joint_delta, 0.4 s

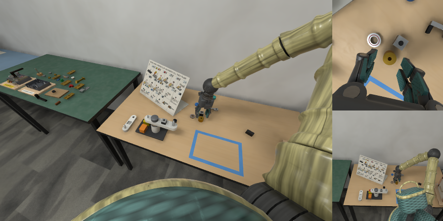R joints 140 43 6 115 -66 -39 50, 629 -424 69, 1 1 -100, -27 -96 -1, 58. Torso joints 646. Base. Head -16 45. Camera 129 -23 697, 68 -19 -71, -27 -96 0

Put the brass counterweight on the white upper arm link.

R488497497495493510515507 B500500500 E501500
